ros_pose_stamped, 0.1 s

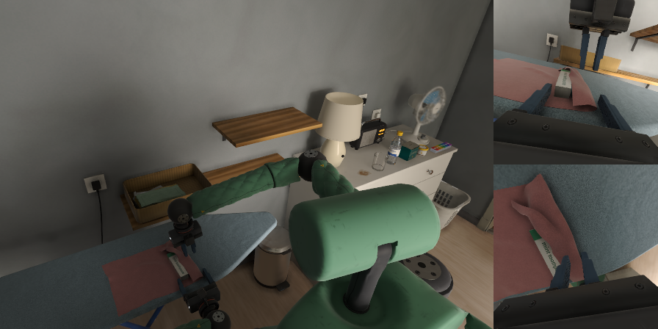R 705 71 46, 0 -10 -99, 0 -99 10, 22. L 625 94 -2, 100 0 0, 0 -100 0, 88. Base. Camera -119 344 975, 72 -45 -53, -50 -86 4
right_pose: {position: {x: 0.7050, y: 0.0714, z: 0.0462}, orientation: {x: 0.999, y: 0.001, z: 0.000, w: 0.050}}
right_gripper: {position: 0.0218}
left_pose: {position: {x: 0.6247, y: 0.0938, z: -0.0022}, orientation: {x: -0.707, y: 0.000, z: -0.707, w: 0.002}}
left_gripper: {position: 0.0877}
base: {forward: 0.0000, left: 0.0000, turn_left: 0.000}

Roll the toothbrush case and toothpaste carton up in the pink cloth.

right_pose: {position: {x: 0.7052, y: 0.0713, z: 0.0459}, orientation: {x: 0.999, y: 0.001, z: 0.000, w: 0.050}}
left_pose: {position: {x: 0.6341, y: 0.0937, z: -0.0032}, orientation: {x: -0.708, y: 0.000, z: -0.706, w: 0.002}}
